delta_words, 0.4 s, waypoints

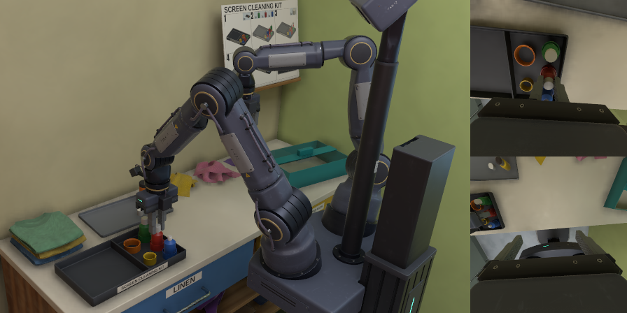R 51 562 1393, 0 100 0, 69 0 72, 110. L -166 781 1204, -1 100 0, 68 1 73, 21. Base. Camera 854, 3 41 91, 100 -7 0

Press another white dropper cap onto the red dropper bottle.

R left 1 near 1 tipaway 0 L down 2 cw 1 close 21 B500500500
